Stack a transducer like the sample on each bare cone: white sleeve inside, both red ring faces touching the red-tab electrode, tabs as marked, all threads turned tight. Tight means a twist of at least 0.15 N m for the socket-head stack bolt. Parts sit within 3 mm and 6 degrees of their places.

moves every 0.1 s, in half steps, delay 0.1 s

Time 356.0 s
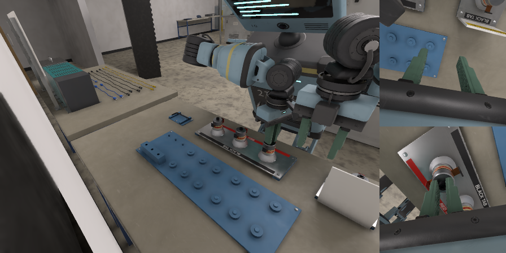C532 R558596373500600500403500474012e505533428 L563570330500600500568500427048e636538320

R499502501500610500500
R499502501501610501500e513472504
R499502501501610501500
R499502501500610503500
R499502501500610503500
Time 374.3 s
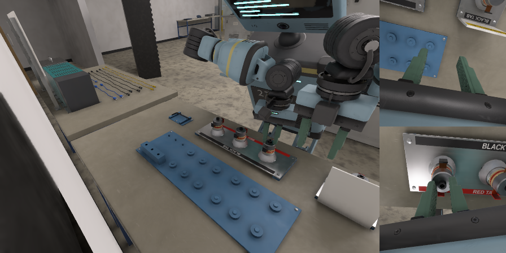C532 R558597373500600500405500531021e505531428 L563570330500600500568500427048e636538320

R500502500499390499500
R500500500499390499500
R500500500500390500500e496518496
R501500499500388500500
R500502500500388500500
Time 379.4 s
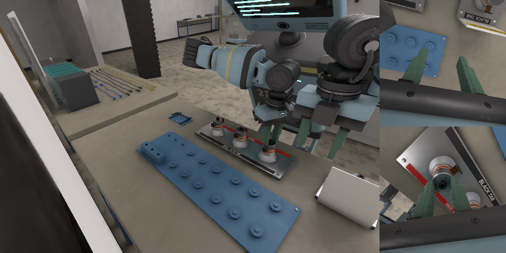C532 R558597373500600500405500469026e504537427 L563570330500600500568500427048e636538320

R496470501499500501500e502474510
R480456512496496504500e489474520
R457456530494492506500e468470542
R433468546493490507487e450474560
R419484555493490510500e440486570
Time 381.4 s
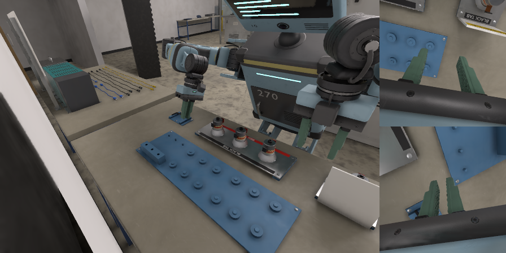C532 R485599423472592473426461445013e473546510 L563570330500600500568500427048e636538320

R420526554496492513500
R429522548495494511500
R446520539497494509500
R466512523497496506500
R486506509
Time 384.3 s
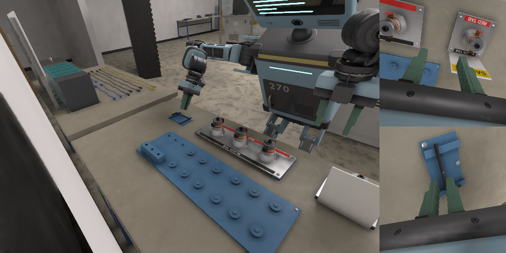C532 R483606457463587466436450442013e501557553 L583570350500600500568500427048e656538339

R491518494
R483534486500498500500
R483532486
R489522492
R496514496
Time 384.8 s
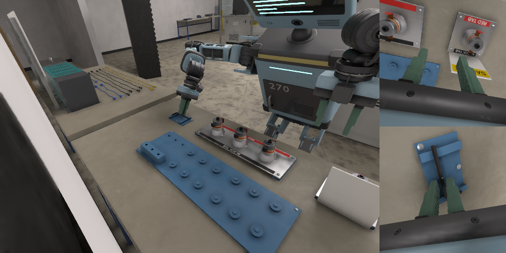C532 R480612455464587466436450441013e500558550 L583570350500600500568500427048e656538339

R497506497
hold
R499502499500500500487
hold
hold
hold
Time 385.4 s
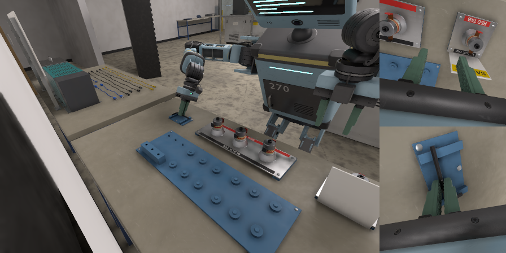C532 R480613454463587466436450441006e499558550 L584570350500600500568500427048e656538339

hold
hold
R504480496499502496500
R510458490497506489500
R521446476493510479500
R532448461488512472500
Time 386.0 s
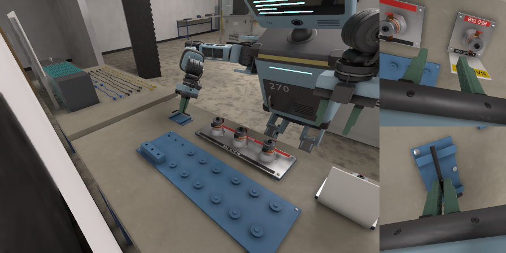C532 R482606452469588465430454445006e499556548 L584570350500600500568500427048e656538339

R540454450490514468500
R546460444492514468500e482468452
R547466443492516468500
R548468441492516468500
R551474441494514466500
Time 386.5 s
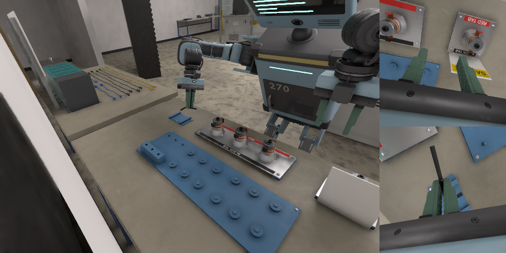C532 R494595437492591460412474460006e494549536 L584570350500600500568500427048e656538339

R550474440495514468500
R550476440498514468500
R551478441498516468500e492484445
R551480438499516466500e493486441
R551480438499514466500e495490442
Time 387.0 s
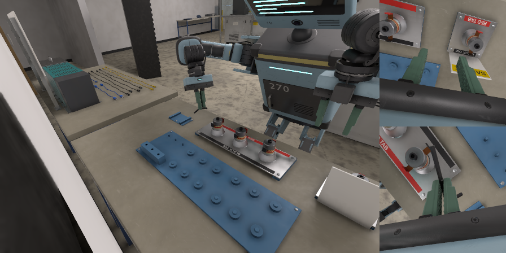C532 R508589421514589457404503473006e491545520 L584570350500600500568500427048e656538339

R551480438501514467500
R553482440502514466500
R553484440504514465500
R550484440505514466500
R551484438506512467500
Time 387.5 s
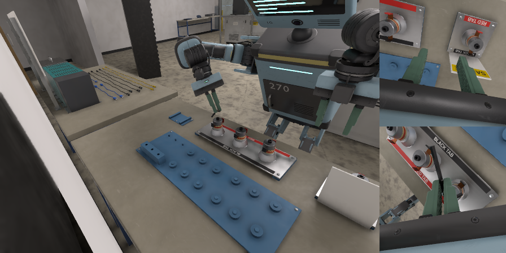C532 R522584404537582457407534486006e491545503 L584570350500600500568500427048e656538339

R551486438506512467500e507504438
R553488440508512466500e510504438
R553488440509510467500
R551490438512510467500
R551490438512510467500
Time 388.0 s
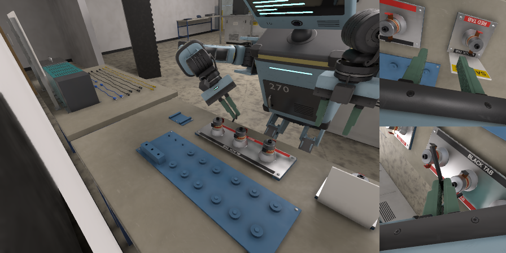C532 R537580387557571459422562500006e494548485 L584570350500600500568500427048e656538339

R553494440512510467500
R551496438512508467500
R551498438515508467500
R550504443516506469500
R544510448514506471500
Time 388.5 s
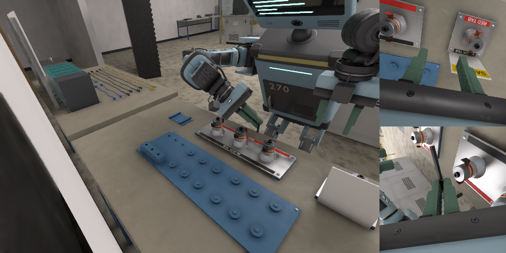C532 R551580371574557464445582515006e501555467 L584570350500600500568500427048e656538339

R533516460511504477500
R518518478507502487500
R507518493
R500510500
hold
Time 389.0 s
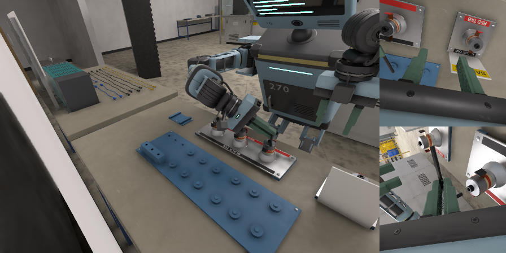C532 R555584365579550465454586521006e505560461 L583570350500600500568500427048e656538339

hold
hold
R499508499499502499500
R499516499496502499500
R497518500
R499512501
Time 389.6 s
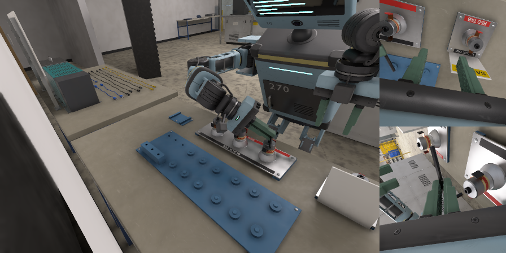C532 R555586365579549464455587520006e505562461 L584570350500600500568500427048e656538339

R500510500
R500508500
hold
hold
R500500500
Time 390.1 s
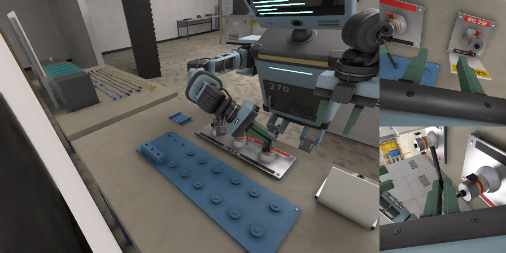C532 R555588365579549464455587519006e504563462 L584570350500600500568500427048e656538339

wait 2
R500502500
R500504500500504500500
R496504501500516500500
R492500503500530500500e474478541
R489500506500536500500
R490500507500536500500
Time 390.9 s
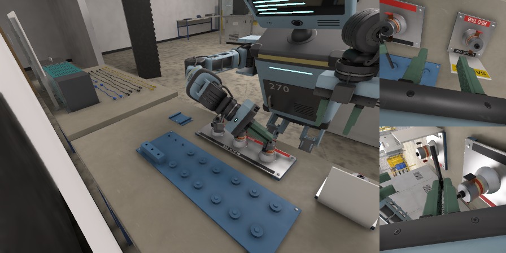C532 R554589365571549449459587527006e500560469 L584570350500600500568500427048e656538339

R490500507503538500500
R489500509503538500500
R490500510504536499500
R490500513503534497500
R493500510503522497500
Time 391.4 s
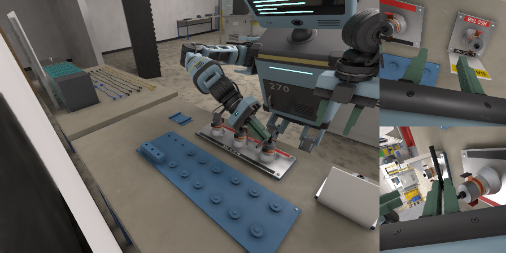C532 R552589367550548428470588538006e498544476 L584570350500600500568500427048e656538339

hold
hold
R499500504504492499500
R501500501504482499500
R503500500503478497500
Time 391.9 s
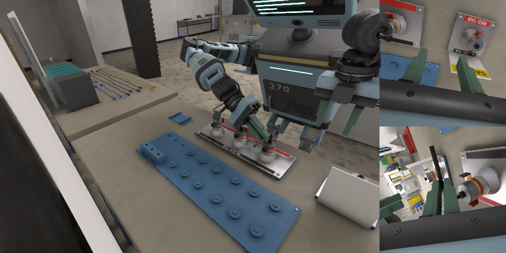C532 R551589367552549430469587538006e498547476 L584570350500600500568500427048e656538339

R504496499501476499500
R503480500500482500500
R499464507500490500500
R479462527500486500500
R457470547500476500500
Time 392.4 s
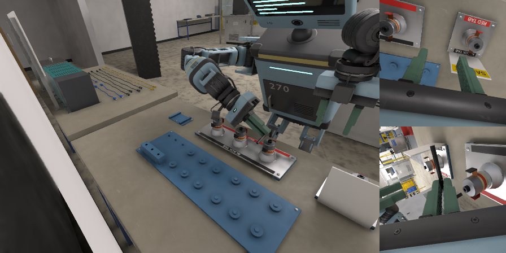C532 R550583369563550440463587533006e496553477 L584570350500600500568500427048e656538339

R440488562500470500500
R438502568501470499500
R449506559500474497500
R464506543499480499500
R481512523
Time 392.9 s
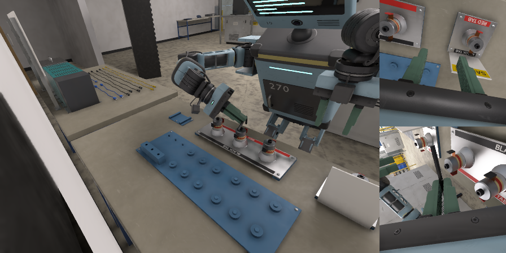C532 R536582385576549456457587523006e493560485 L583570350500600500568500427048e656538339

R493516507
R500512500
hold
hold
hold
R500508500500502503500
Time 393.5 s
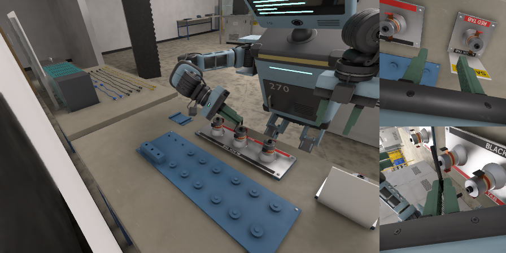C532 R536584385576549457457587523006e493561486 L584570350500600500568500427048e656538339

R497514500500504506500
R497514500
R500512500
R500512500
R500508500
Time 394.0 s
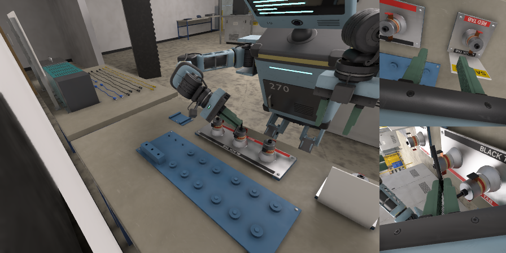C532 R535588385574551456455586524006e492562487 L584570350500600500568500427048e656538339

hold
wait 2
R500502500
R499504501500502500500
R494504503500516500500
R490502504500530500500
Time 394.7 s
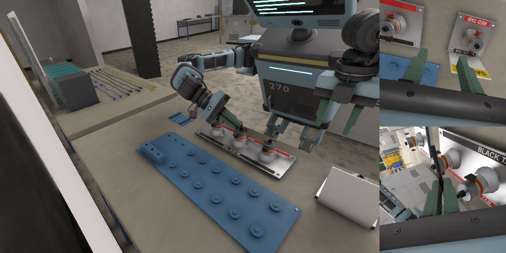C532 R535589385573551454456586525006e492562489 L584570350500600500568500427048e656538339

R490500507499536501500e490472548
R490500507501538501500
R489500509503538500500
R490500510503538500500
R489500512503538500500
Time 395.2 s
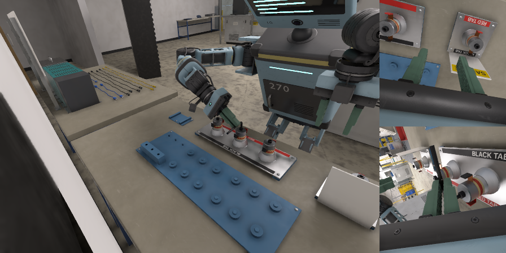C532 R533589387553551432465586537006e490553500 L584570350500600500568500427048e656538339

R490500513501534499500
R493500510503522497500
hold
R496500507
hold
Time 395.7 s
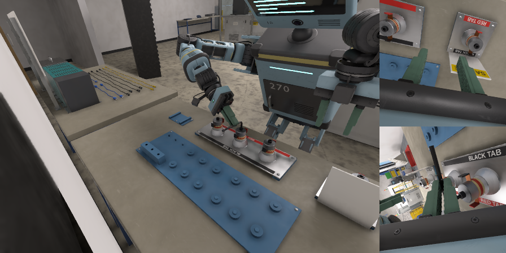C532 R532589388539551423473586543006e491543502 L584570350500600500568500427048e656538339

R497500506503500497500
R499500504503492497500
R501500501503482497500
R503500500501478499500
R504498499501478499500
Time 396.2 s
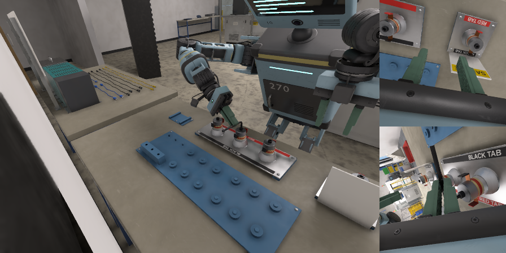C532 R532589388546551427470586541006e490551502 L583570350500600500568500427048e656538339

R504482499500484500500
R500466503500488500500
R489460514501484501500
R475462529501476501500
R464474540500470500500
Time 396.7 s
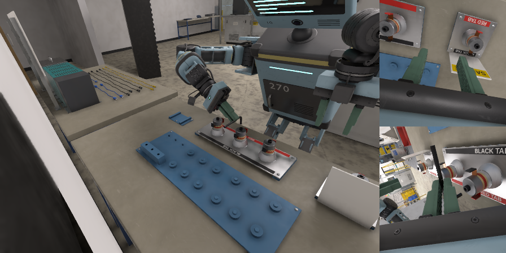C532 R531582390556552436463585537006e490554502 L584570350500600500568500427048e656538339

R458488546501468499500
R457500547500468497500
R457508547499470499500
R463512542499474499500
R471514530500480500500
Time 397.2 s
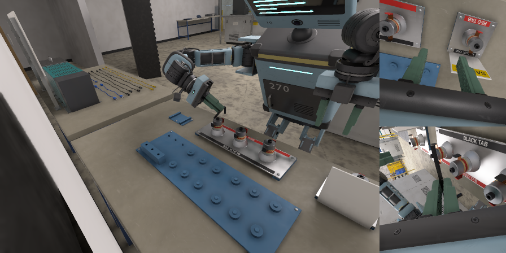C532 R520580402573551454455586524006e489560504 L584570350500600500568500427048e656538339

R485518516501488499500
R496516504
R500510500
R500504500
hold
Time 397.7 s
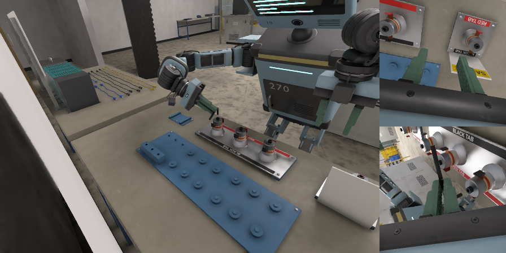C532 R517584405576551460454586521006e489562503 L584570350500600500568500427048e656538339

hold
R500510500
R499518501499502501500
R499518501
R500512500
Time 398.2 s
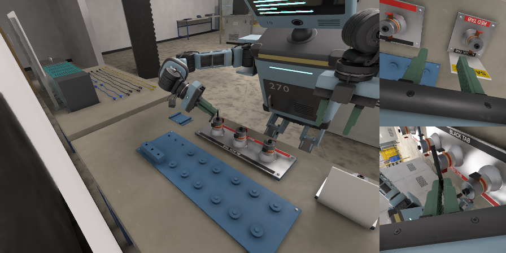C532 R517587405576551459454586521006e489563504 L583570350500600500568500427048e656538339

R501508499
R501506499
R500504500
hold
hold
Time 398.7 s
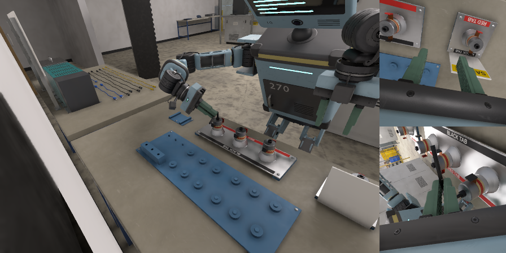C532 R517588405576551459454586521006e489564504 L584570350500600500568500427048e656538339

hold
R500502500
R499504501500502500500
R494504503499516499500e498494526
R492500506500530500500
R490500507500536500500
R489500509501536501500
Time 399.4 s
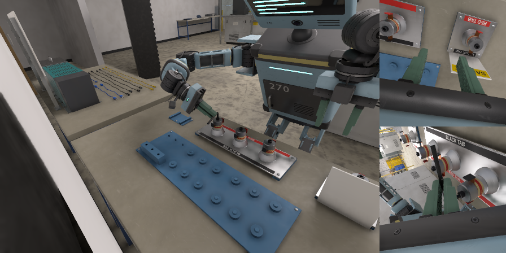C532 R516589406569550448457586527006e489562512 L584570350500600500568500427048e656538339

R489502509503536500500
R489502512503538500500
R489502512501538499500
R490500513501534499500
R493500510503522500500
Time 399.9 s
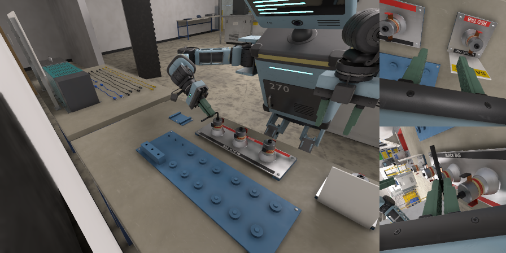C532 R514589407549550429468586538006e490560524 L584570350500600500568500427048e656538339

hold
R497500506503502497500
hold
hold
R499502504503492497500
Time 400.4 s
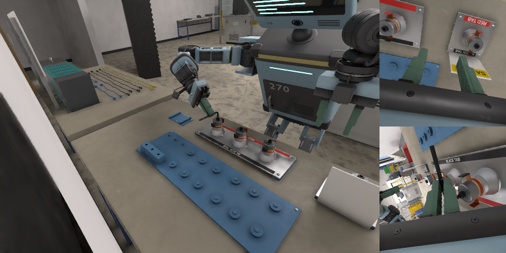C532 R514589408542550424471587541006e491559527 L584570350500600500568500427048e656538339

R501500501503480497500
R504500499501476499500
R504498499501476501500
R503484500501484504500
R499470504497492509500
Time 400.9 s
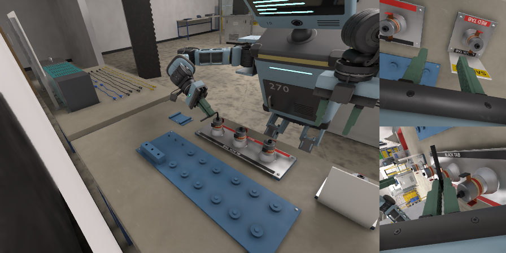C532 R514588407554551433465586537006e490561521 L583570350500600500568500427048e656538339

R490474513495494520500
R482486522493494530500
R479498527492492534500e506480528
R478506529491490536500
R479510530494488535500
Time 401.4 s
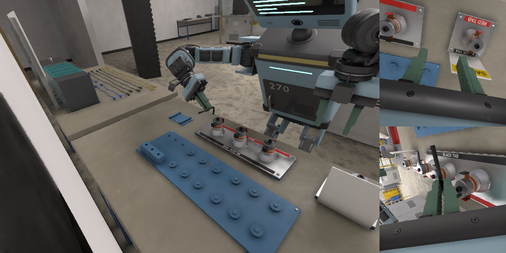C532 R510584413546559433443577529006e491556527 L584570350500600500568500427048e657537339

R479514530495488534500
R478512529495488534500
R478512529496486535500
R478514529498486537500
R481514529498486534500
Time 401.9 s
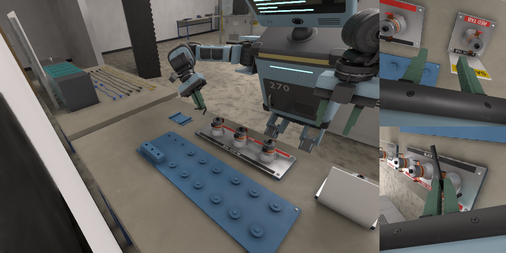C532 R505587420534568435420557519006e492556532 L584570350500600500568500427048e657538339

R481516529498486534500
R478516529501484534500
R478516529501484534500
R479516527502484532500
R481516529503484534500
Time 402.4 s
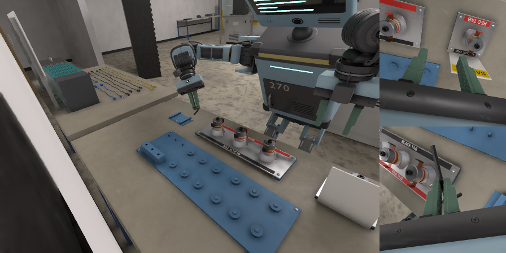C532 R499592428517577438403525504006e495556539 L584570350500600500568500427048e657537339

R479516530503482534500
R478516529505482532500
R478516529506482531500
R479516527508482532500
R481516529508482532500
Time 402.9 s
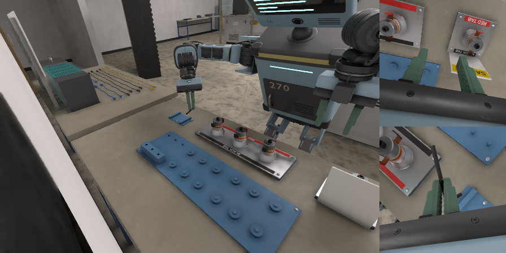C532 R493596436502582443401495488006e497557544 L584570350500600500568500427048e657537339

R481516529509482531500
R481518529510482530500
R479518530512482531500
R478518529512480531500
R481518529513480529500
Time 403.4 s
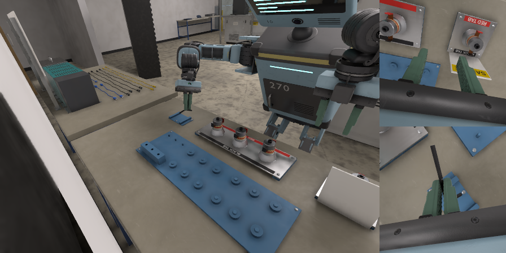C532 R488601444486586451410468469006e499558548 L583570350500600500568500427048e657537339

R481518529515480528500
R481518529515480528500
R479518527515482528500
R481518526516482527500
R483518526516482524500
